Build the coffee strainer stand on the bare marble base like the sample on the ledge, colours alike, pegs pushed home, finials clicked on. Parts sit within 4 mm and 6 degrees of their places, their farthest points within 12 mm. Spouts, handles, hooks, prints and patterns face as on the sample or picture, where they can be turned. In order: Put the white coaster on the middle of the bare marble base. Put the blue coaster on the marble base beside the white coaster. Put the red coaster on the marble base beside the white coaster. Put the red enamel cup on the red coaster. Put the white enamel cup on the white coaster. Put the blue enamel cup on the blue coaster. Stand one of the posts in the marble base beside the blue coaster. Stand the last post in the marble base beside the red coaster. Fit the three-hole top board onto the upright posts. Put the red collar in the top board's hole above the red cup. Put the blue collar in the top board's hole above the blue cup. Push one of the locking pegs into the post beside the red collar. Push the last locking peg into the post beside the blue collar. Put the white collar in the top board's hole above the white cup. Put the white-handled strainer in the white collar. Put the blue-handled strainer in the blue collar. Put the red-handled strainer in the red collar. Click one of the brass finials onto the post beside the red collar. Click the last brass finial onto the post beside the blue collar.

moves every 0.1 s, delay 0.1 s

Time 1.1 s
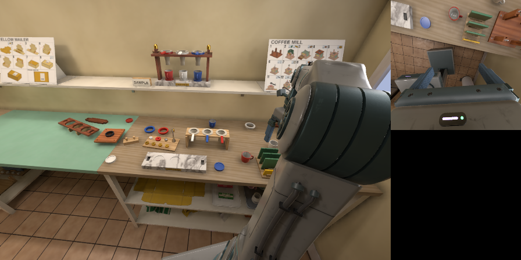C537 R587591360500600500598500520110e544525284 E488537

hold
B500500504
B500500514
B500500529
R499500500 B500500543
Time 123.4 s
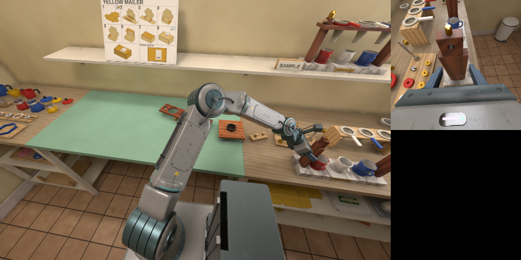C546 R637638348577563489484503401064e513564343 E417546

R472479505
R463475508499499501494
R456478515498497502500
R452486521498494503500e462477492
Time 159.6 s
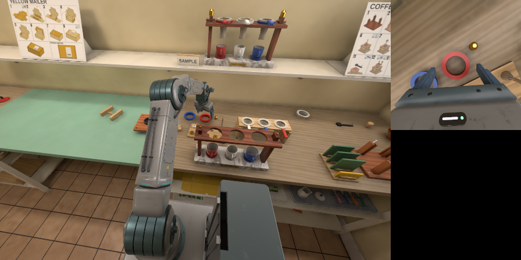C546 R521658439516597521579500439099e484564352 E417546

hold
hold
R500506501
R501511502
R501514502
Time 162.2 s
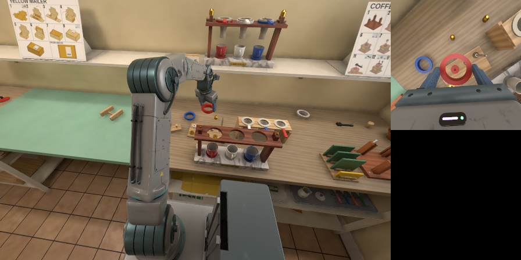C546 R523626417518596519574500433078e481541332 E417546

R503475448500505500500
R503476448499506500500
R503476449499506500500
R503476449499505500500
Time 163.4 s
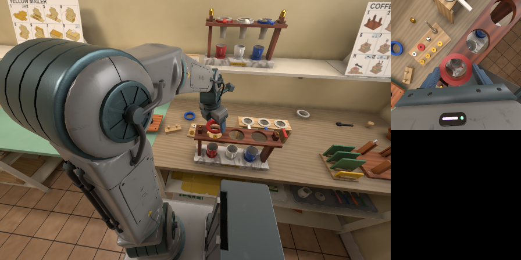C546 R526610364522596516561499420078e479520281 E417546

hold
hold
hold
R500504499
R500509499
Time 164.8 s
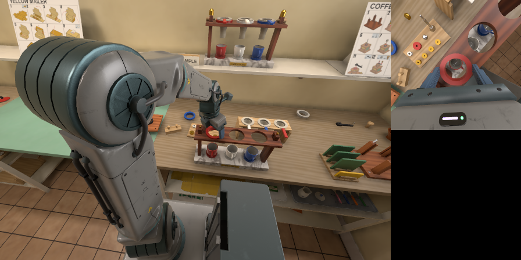C546 R526618364521596516561499420078e479521286 E417546

R500499500
hold
hold
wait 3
R498491499
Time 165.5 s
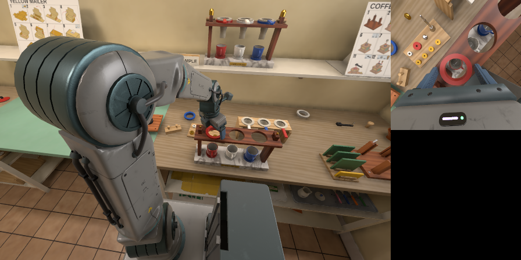C546 R526618364521596516561499420089e479521285 E417546

R496481498500500500510
R492472500
R488471505500499500500
R485487523500497500500
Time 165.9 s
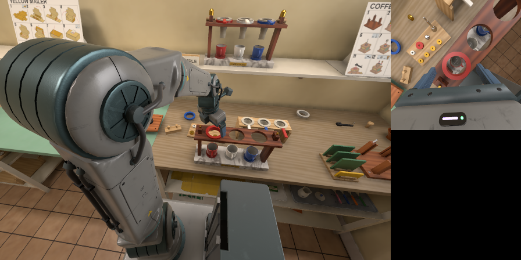C546 R524609364522596516561500421099e479520280 E417546

R482507540500496501500
R481518550499496500500
R481519551500495500500
R480517549501495500500e495512545
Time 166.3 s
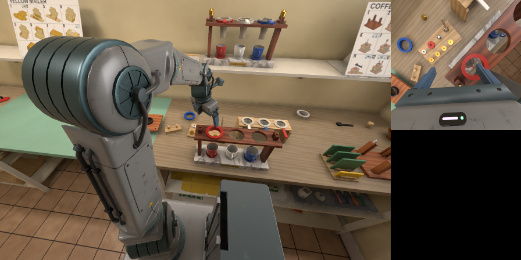C546 R516612380520597516565499424099e476523297 E417546

R481517549501495500500
R481518549500495500500
R480518549500495500500
R480517549501495500500
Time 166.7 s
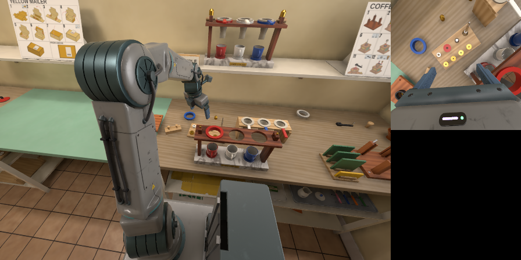C546 R508620402519597517571499429099e473530316 E417546

R481517549501495500500
R481517550501496500500
R481518550501496500500
R481519548501495501500
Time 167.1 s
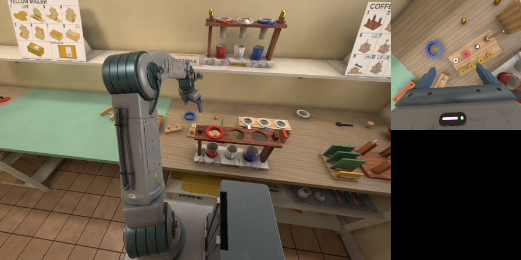C546 R500627423518597519575499434099e471542333 E417546

R483523545500495500500
R487534535500497500500
R491545525501498500500
R499547515
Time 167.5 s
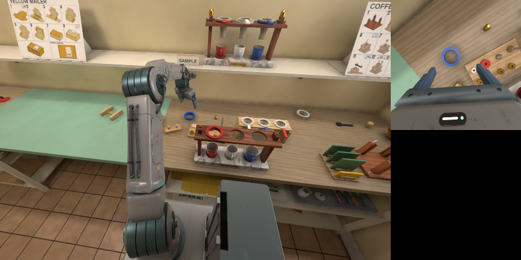C546 R494637439516597519578499438099e470553345 E417546

R504544511501499500500
R505534507
R504523504
R502510502
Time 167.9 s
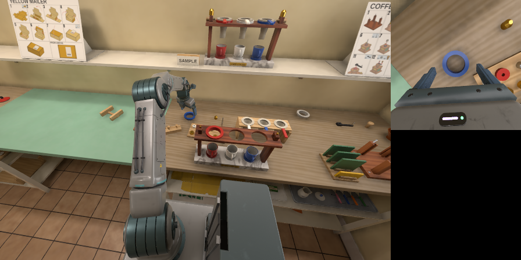C546 R494655444516597520579500439099e471564352 E417546

hold
hold
hold
R500505500
R500511501
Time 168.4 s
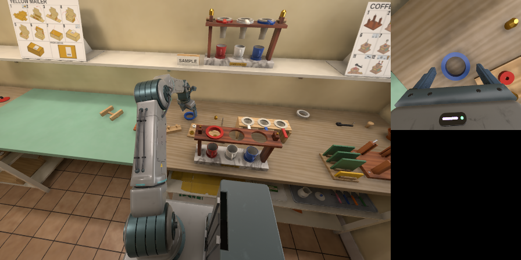C546 R495658445516597521579500439099e471566354 E417546

R500514502
R501511503
R501506501
R500502500
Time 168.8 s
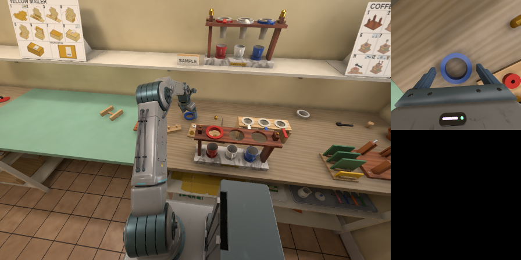C546 R495663446516597521579500439099e471568355 E417546

hold
hold
R500500500500500500460
R500500500500500500460
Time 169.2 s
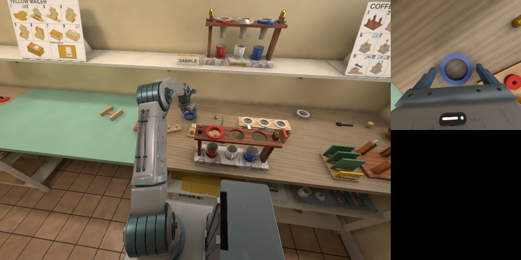C546 R495663446516597521579500439081e471569355 E417546

R500500500500500500460
R500500500500500500490
R500498500500500500490
R500491500500500500490
R500481500
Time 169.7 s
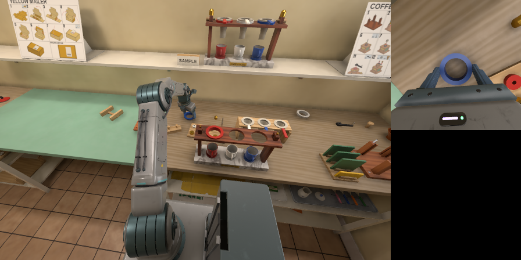C546 R495663446516597521579500439078e471569355 E417546

R501467499
R504457496
R512455487e509472482
R520460478
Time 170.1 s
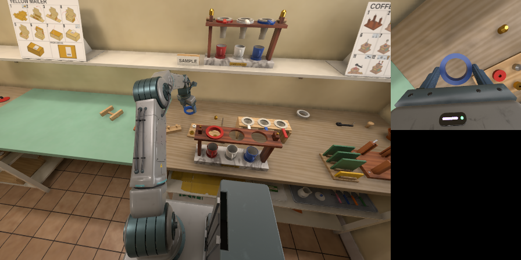C546 R496648444516596521579500439078e472563352 E417546

R528469469
R532477464
R535481462
R535481462
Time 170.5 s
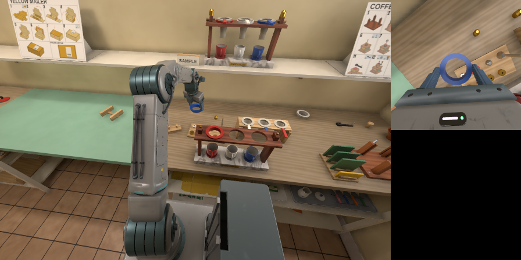C546 R508636431516596521579501439078e477549341 E417546

R534481462
R534481462
R534482462
R534482462
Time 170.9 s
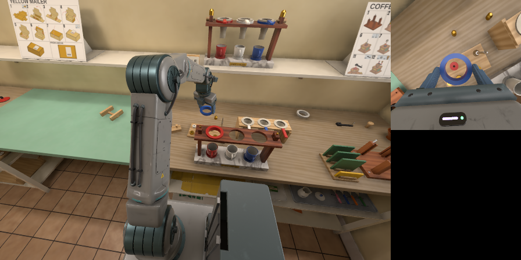C546 R523628415516596521579500439078e482539329 E417546

R534481462
R535481462
R535482462
R534482463
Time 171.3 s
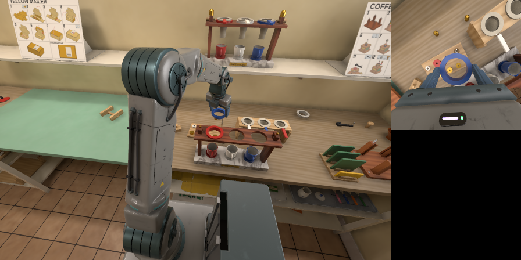C546 R537620399516596521579500439078e487532317 E417546

R534481463
R534481462
R535481462
R534482462
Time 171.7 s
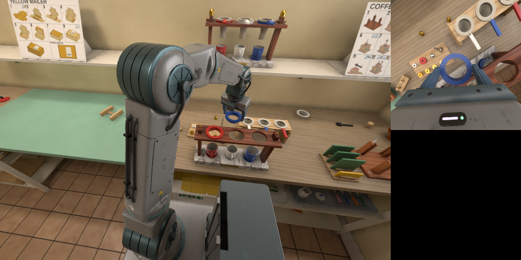C546 R554611381516596521579500439078e490527305 E417546

R534482463
R534481462
R534481462
R533485465
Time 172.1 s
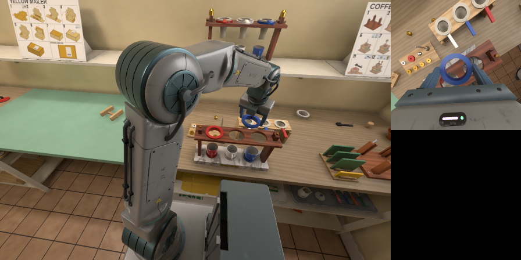C546 R568603364516596521579500439078e493525298 E417546

R523506476
R511527488
R503530496
R500521499
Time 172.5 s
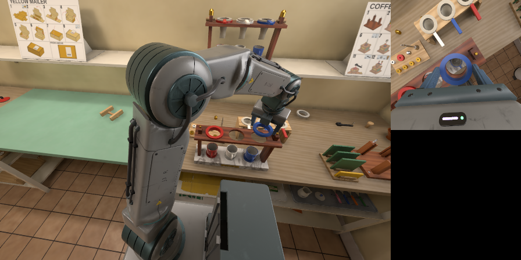C546 R575610357516596521579500439078e496526299 E417546

R500511500
hold
hold
hold
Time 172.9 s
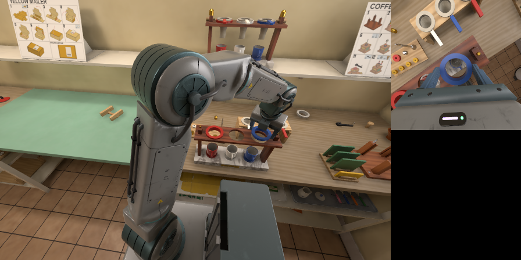C546 R575613358516596521579500439078e497526300 E417546

R500503501e503500498
R500508502
R500510501
R499509501
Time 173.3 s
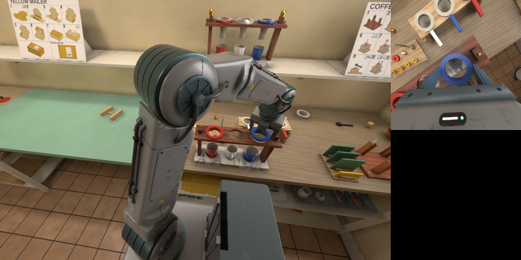C546 R575615358516596521579500439078e498527300 E417546

R499508500
R500508500
hold
hold
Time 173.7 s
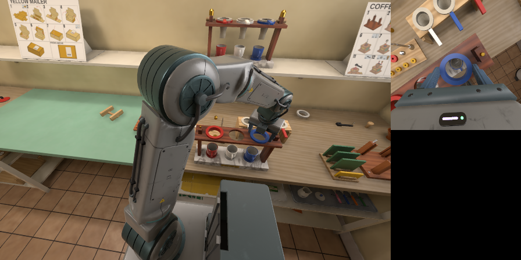C546 R575619358516596521579500439078e498527301 E417546

hold
R500499500499500500511
hold
hold
hold
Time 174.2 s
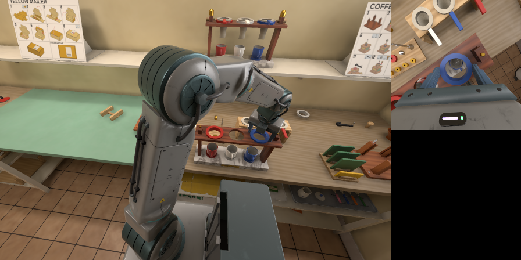C546 R575618358516597520579499439078e499527301 E417546

hold
hold
hold
hold
R498491498
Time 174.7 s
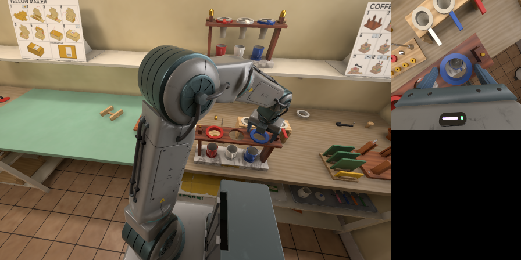C546 R575618358516597520579499439089e499527301 E417546

R495481497501500500460
R486472499501496500460
R475469503500492500460
R465478512499487500479
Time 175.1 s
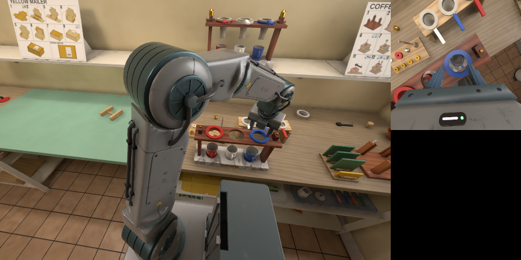C546 R569608358515596522583500444049e493524295 E417546

R459491518500483500500
R457500522500481500500
R457501523500481500500
R456501522500481500500
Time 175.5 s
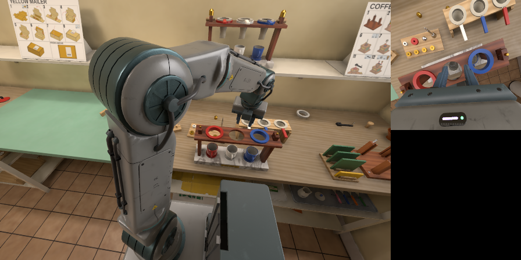C546 R553606365510596524593499464038e489523292 E417546

R456501523500481500500
R457501522500481500500
R457501522500481501500
R457500522500481501500
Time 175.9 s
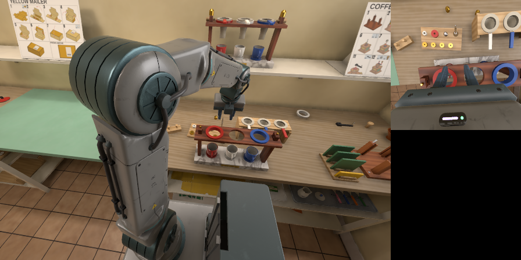C546 R535606375503596526600499491038e485522291 E417546

R457500522500481500500
R456501523500481500500
R456503522500482500500
R457506522500482500500
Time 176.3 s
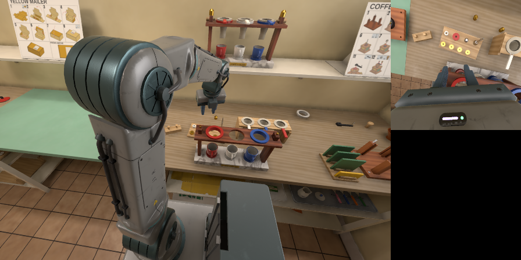C546 R516607384496597526598499519038e483522293 E417546

R457510521500481501500
R457516521500481501500e502505518
R457522522500481500500
R459527521500482500500
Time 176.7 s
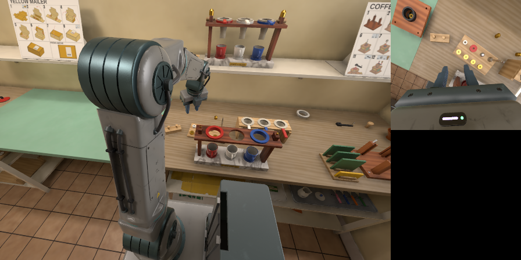C546 R498612393489597523589499545038e483524299 E417546

R459531520500483500500
R462534519500483500500
R464536518501484500500
R466538517501485501500
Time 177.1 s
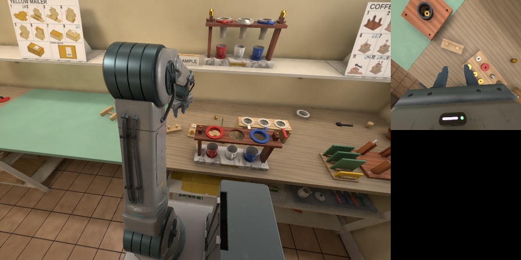C546 R479628403483597519573499569038e482530314 E417546

R468540516500487501500
R475541514500491500500
R481540511500495500500
R489531507501498500500
